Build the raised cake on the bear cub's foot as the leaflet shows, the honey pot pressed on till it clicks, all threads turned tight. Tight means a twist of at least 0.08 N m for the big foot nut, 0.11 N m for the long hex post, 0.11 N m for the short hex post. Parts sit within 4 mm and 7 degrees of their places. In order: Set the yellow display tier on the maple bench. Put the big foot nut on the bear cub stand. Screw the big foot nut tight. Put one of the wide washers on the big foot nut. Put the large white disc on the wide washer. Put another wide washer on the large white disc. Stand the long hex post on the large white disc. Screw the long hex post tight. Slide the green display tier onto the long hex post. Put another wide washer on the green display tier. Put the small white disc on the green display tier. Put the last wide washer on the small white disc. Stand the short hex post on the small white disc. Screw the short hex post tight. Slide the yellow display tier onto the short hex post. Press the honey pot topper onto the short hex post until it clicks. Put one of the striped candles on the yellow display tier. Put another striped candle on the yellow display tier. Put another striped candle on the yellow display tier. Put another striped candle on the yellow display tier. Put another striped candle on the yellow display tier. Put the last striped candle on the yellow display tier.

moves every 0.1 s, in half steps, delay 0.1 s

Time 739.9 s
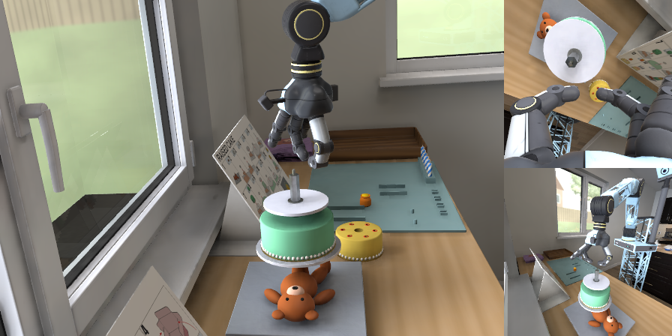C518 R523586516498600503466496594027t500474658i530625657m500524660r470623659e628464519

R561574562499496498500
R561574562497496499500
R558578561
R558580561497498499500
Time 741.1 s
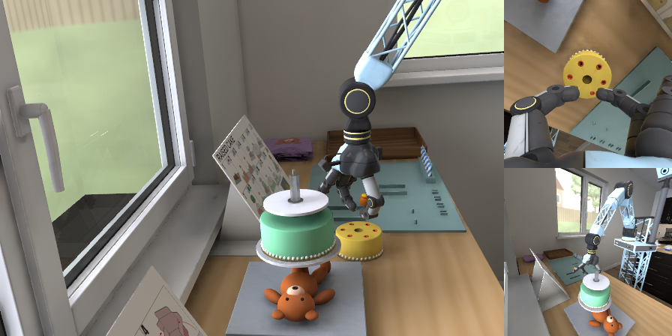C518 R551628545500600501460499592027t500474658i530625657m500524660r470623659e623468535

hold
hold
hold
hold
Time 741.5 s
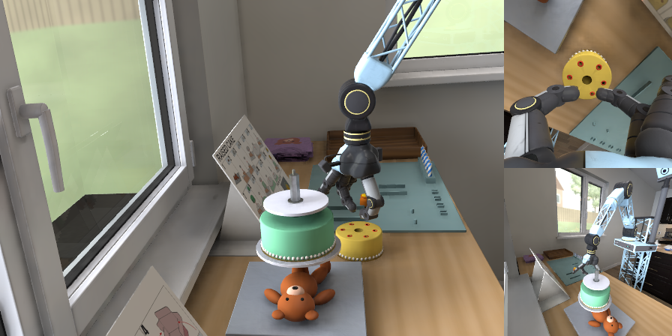C518 R551628545500600500460500592027t500474658i530625657m500524660r470623659e623468536

R500498500
R499498498
hold
hold
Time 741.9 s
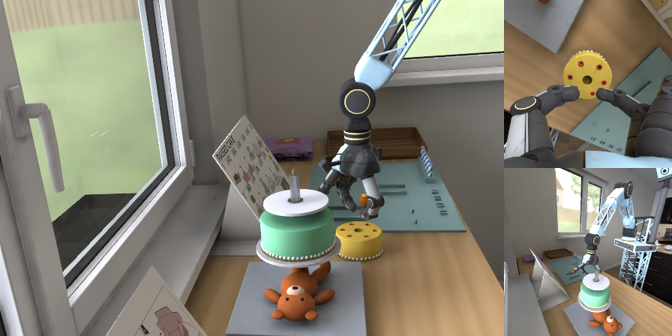C518 R551628545500600500460500592027t500474658i530625657m500524660r470623659e623468535

hold
Rt500498503i500499501m500503503r500501499
Rt500485513i500491507m500517513r500494505
Rt500461521i500479515m500541520r500485511
Rt500446517i500476517m500552516r500477515
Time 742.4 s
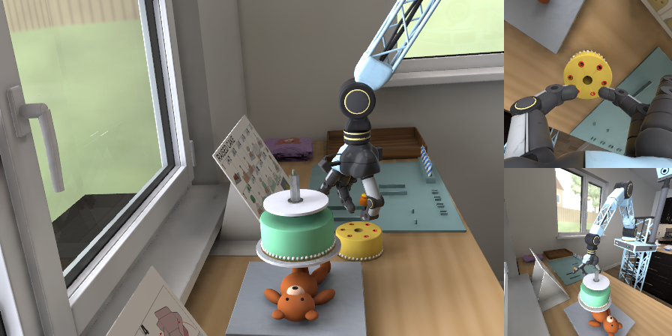C518 R551628545500600500460500592057t500461670i530616664m500540673r470615665e623468535

Rt500451507i500475514m500545506r500481511
Rt500467498i500483508
Rt500482496m500514498
Rm500508498r500504497
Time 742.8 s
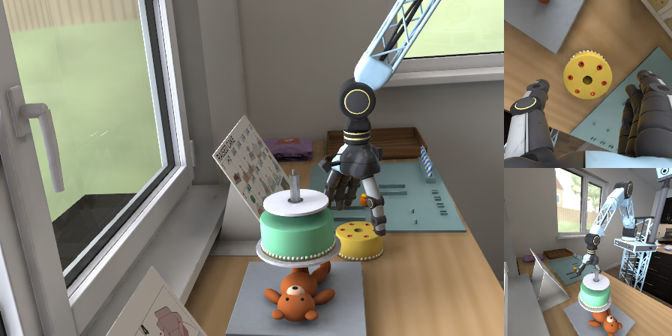C518 R551628545500600500460500592151t500411677i530591678m500585679r470591680e623468535

Rr500504497
R500502500t500502499i500496500m500497499r500497498
R500508500t500506500i500493500m500492500r500494498
R500512500t500509500i500490500m500489500r500490498
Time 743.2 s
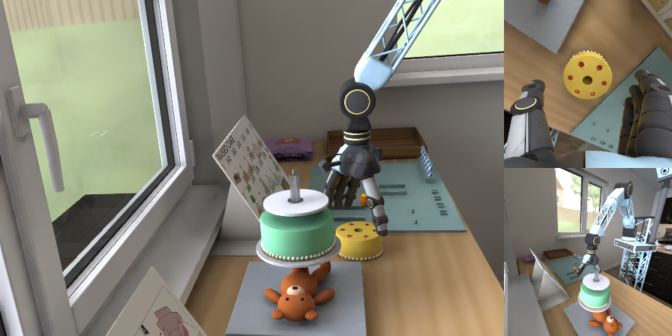C518 R551629545500600500460500592151t500411676i530587678m500585678r470585681e622468535

R503512501t500510500i500490500m500490500r500493498
R503512501t500510500i500490500m500491500r500493499
R503512501t500508499i500495500m500496499r500497499
R500518500i500496499m500497499r500497499
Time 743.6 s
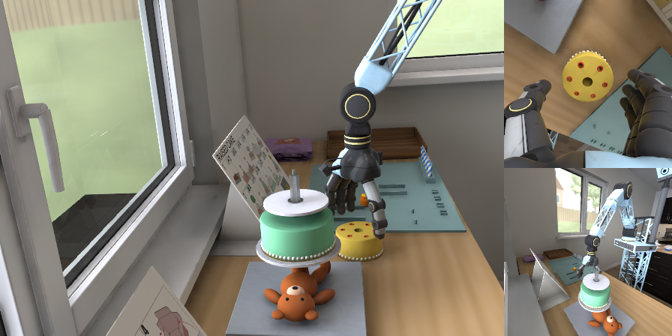C518 R551631545500600500460500592128t500422677i530575678m500574678r470576679e621470536

R500524500t500499500i500498500m500499500r500496500
R500532500t500500499
R500534500t500499500i500498500m500499500r500499500
R500530500t500507502i500495501m500496501r500497501
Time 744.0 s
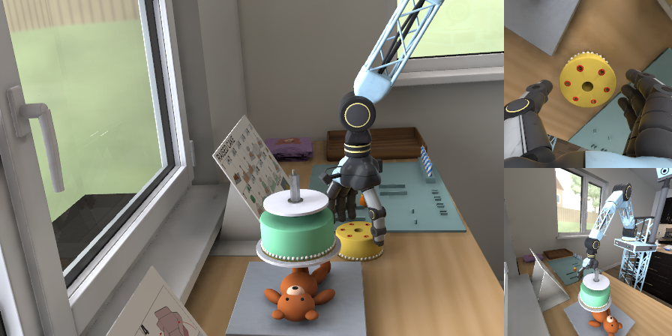C518 R551637545500600500460500592127t500423676i530573678m500573678r470573678e618474536

R501520502t500502500i500499500m500499500r500499500
R501510502i500501500m500501500
hold
R500500500
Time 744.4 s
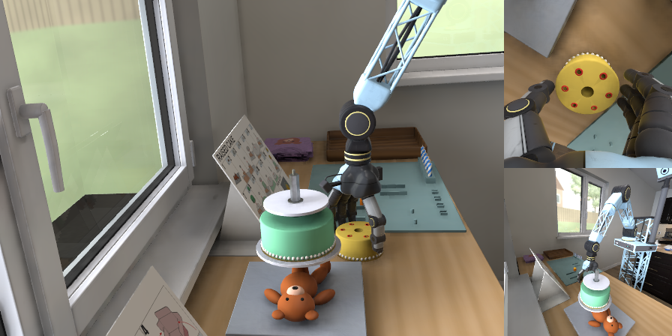C518 R551640545500600500460500592124t500425676i530572678m500572678r470572678e617476536

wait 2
Rt500503500i500497500m500497500r500498500
Rt500507500i500493500m500493500r500494500
Rt500510500i500490500m500490500r500491500
Rt500510500i500489500m500489500r500489500
Rt500508500i500489500m500489500r500489500
Rt500497500i500501500m500499500r500501500
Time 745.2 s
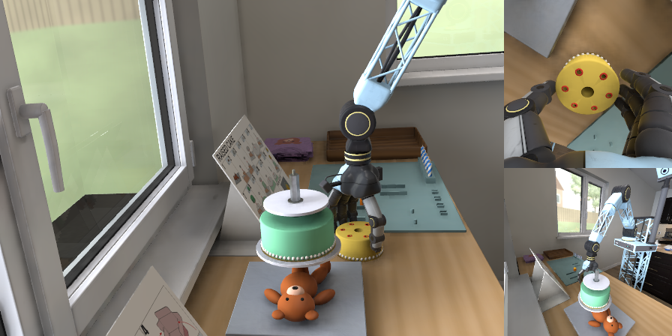C518 R551640545500600500460500592108t500433676i530561678m500564678r470562678e617476536

Rt500502501i500501500m500497500r500501500
Rt500509501i500499500m500494500r500500501
Rt500512501i500495500r500496500
Rt500516500i500491500m500488500r500491500
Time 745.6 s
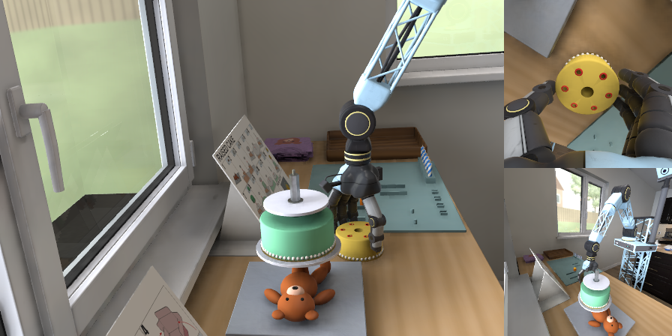C518 R551640545500600500460500592107t500433676i530559678m500564678r470561679e617476536

Ri500492500m500486500
Rt500514500i500492500m500485501r500494500
Rt500515500
hold
R502498499m500485500
R500488500
R499470498
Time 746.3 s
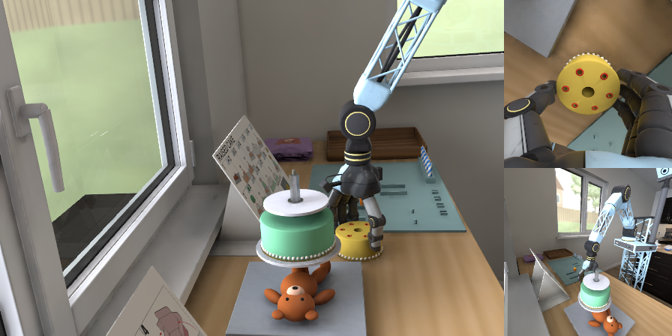C518 R551640545500600500460500592106t500435676i530557678m500564678r470557679e617475536

R493442494500498500500
R488420485502494499500
R478406476502490499500
R473402470500488500500
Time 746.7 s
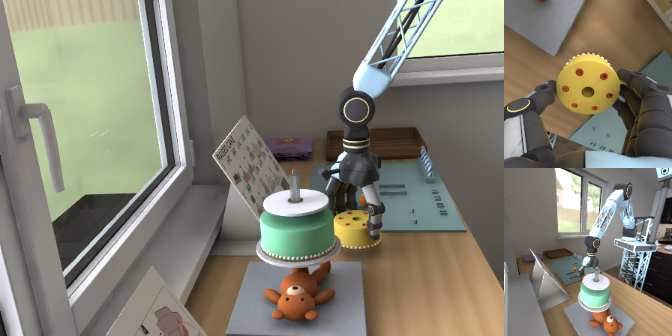C518 R549628543500600501458499591106t500435676i530557678m500563678r470557679e623467533

R471398468500486500500
R471398468499486498500
R470398467499486498500
R469400469500486500500
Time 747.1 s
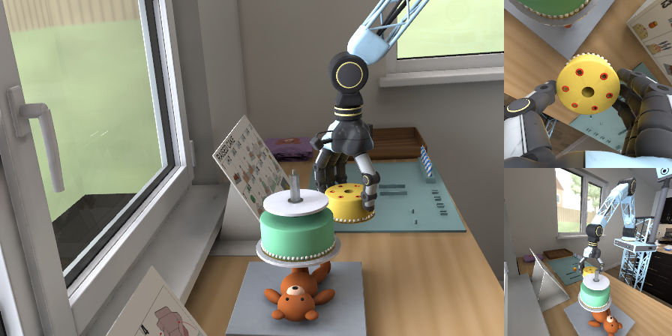C518 R543607536500600501450499586106t500435676i530557678m500563678r470557679e631460531

R468400467500486500500
R467400464500486500500
R466404462500486500500
R463406461500484500500
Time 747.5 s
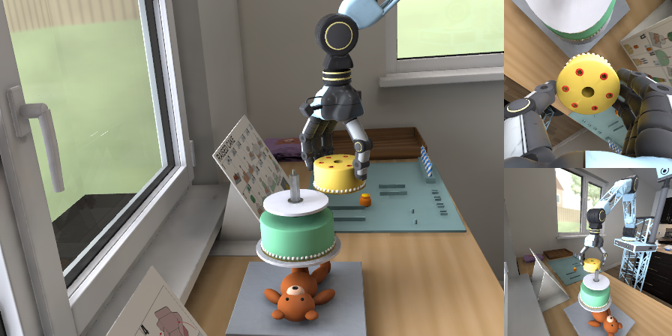C518 R536587529499600501441499581106t500435676i530557678m500563678r470557679e636455530

R457412456500480500500
R450422449499478498500
R442438439499476498500
R435452433500472500500
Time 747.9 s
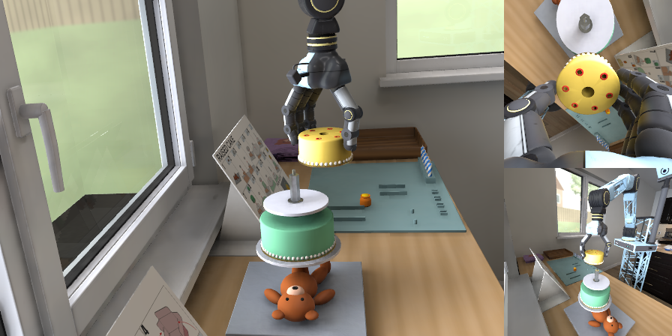C518 R527569519500600500430500571106t500435676i530557678m500563678r470557679e633457527

R431468426500470500500
R433484427500470500500
R450510449500478500500
R472526472499488503500
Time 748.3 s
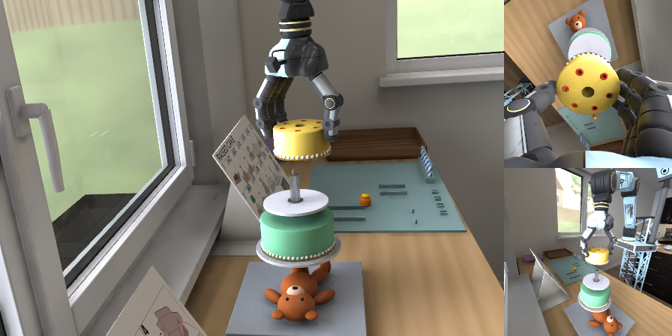C518 R513564504500600501417500555106t500435676i530557678m500563678r470557679e624469522

R491522493
R499506498
hold
hold
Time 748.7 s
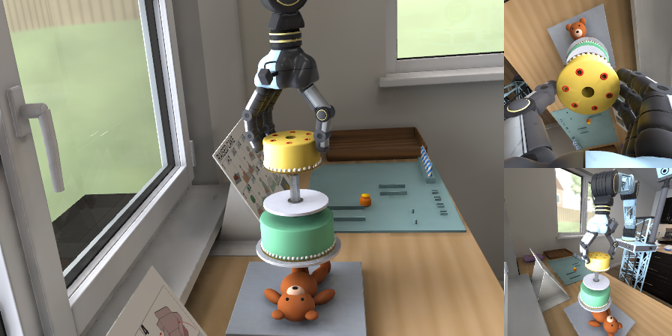C518 R511568502500600500415499553106t500435676i530557678m500563678r470557679e622470522

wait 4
R501498502
hold
hold
R503498501
hold
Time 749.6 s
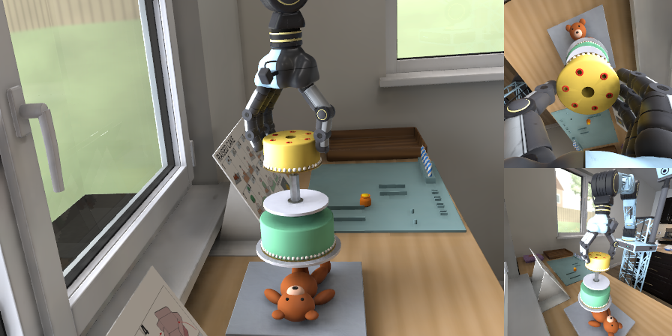C518 R511568502499600500415499553106t500435676i530557678m500563678r470557679e622470522

R501498502
R501500502
R503510501
R504518500497500499500
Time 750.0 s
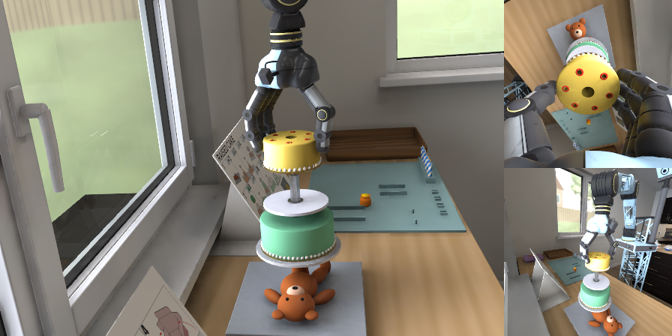C518 R511568502499600500415499553106t500435676i530557678m500563678r470557679e622470522

R503524501
R501524502498500501500
R500518500
R502514499
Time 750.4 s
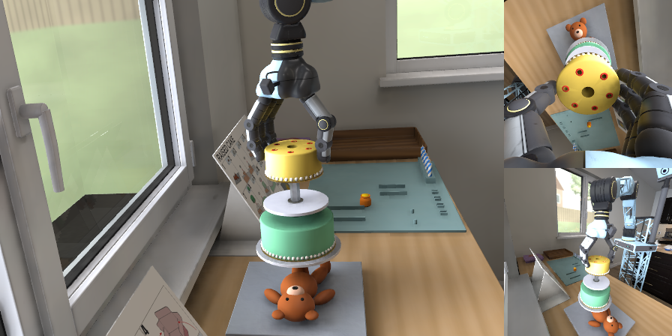C518 R512573502499600499415500553106t500435676i530557678m500563678r470557679e622471523

R501520502
R501530502
R500538500
R500540500
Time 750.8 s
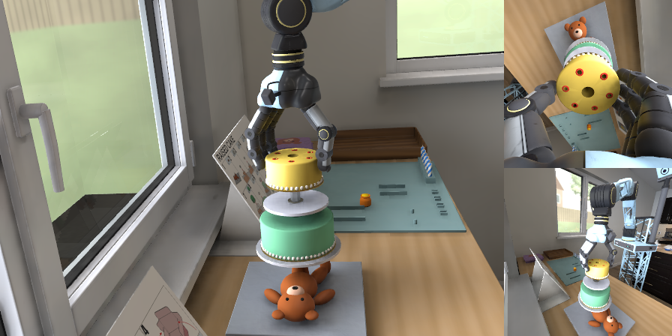C518 R512579502499600499415500553106t500435676i530557678m500563678r470557679e620473522

R500538500
R501532502
R503522501
R500514500
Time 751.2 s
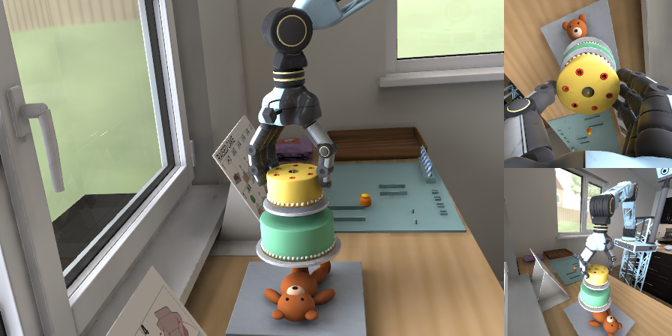C518 R512586502499600499415500553106t500435676i530557678m500563678r470557679e619475522

hold
hold
R503500501
hold
Rt500511500i500495500m500489501r500497500
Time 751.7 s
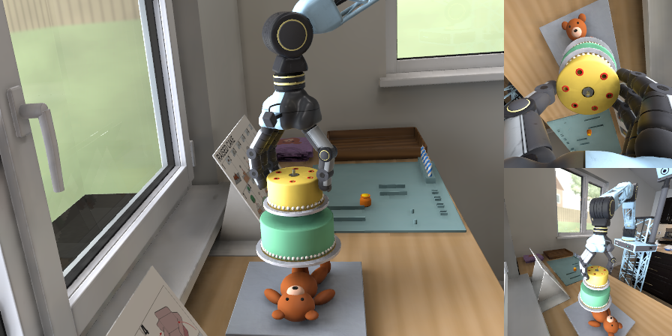C518 R512587502499600499415500553107t500434676i530557678m500564678r470557679e618475522

R500502500t500504500i500498500m500496500r500499500
Rt500499500i500501500m500501500r500501500
hold
Ri500501500m500501500r500501500
Rt500499500i500501500m500501500r500502500
Rt500497500i500504500m500503500r500504500
Rt500494500i500509500m500507500r500509500
Rt500493500i500512500m500508500r500511500
R501498502t500496500i500509500m500505500
